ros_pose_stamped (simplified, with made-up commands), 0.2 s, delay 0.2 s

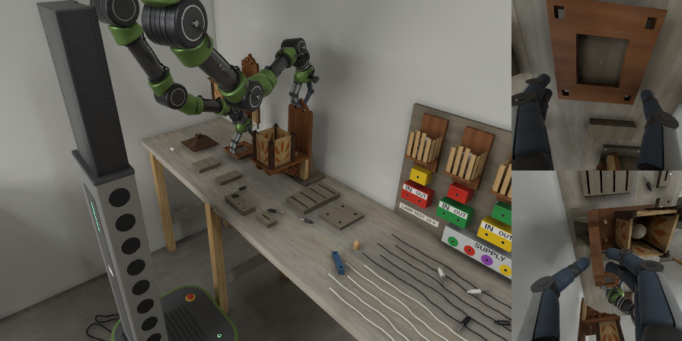R 706 -5 1157, -8 2 -100, -100 -1 8, 23, tips 0 -19 145, 12 21 146, -12 20 147. L 623 307 858, 0 0 -100, 100 1 0, 126, tips 0 75 145, 12 -73 147, -12 -74 147. Base. Camera -338 -1136 1711, 50 71 -50, 81 -59 -3
right_pose: {position: {x: 0.7061, y: -0.0051, z: 1.1570}, orientation: {x: 0.711, y: -0.702, z: -0.032, w: 0.021}}
right_gripper: {position: 0.0228}
right_thumb: {thumb_x: 0.0000, thumb_y: -0.0195, thumb_z: 0.1445}
right_index: {index_x: 0.0115, index_y: 0.0206, index_z: 0.1462}
right_middle: {middle_x: -0.0115, middle_y: 0.0202, middle_z: 0.1466}
left_pose: {position: {x: 0.6230, y: 0.3074, z: 0.8577}, orientation: {x: -0.705, y: -0.709, z: 0.002, w: 0.001}}
left_gripper: {position: 0.1261}
left_thumb: {thumb_x: 0.0000, thumb_y: 0.0752, thumb_z: 0.1453}
left_index: {index_x: 0.0115, index_y: -0.0734, index_z: 0.1465}
left_middle: {middle_x: -0.0115, middle_y: -0.0740, middle_z: 0.1467}
base: {forward: 0.0000, left: 0.0000, turn_left: 0.000}

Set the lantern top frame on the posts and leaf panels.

right_pose: {position: {x: 0.7064, y: -0.0051, z: 1.1683}, orientation: {x: 0.711, y: -0.702, z: -0.032, w: 0.021}}
right_gripper: {position: 0.0289}
right_thumb: {thumb_x: 0.0000, thumb_y: -0.0230, thumb_z: 0.1455}
right_index: {index_x: 0.0115, index_y: 0.0228, index_z: 0.1462}
right_middle: {middle_x: -0.0115, middle_y: 0.0225, middle_z: 0.1468}
left_pose: {position: {x: 0.6228, y: 0.3069, z: 0.8573}, orientation: {x: -0.706, y: -0.708, z: 0.002, w: 0.002}}
left_thumb: {thumb_x: 0.0000, thumb_y: 0.0748, thumb_z: 0.1452}
left_index: {index_x: 0.0115, index_y: -0.0738, index_z: 0.1464}
left_middle: {middle_x: -0.0115, middle_y: -0.0741, middle_z: 0.1462}
base: {forward: -0.0001, left: 0.0001, turn_left: 0.000}
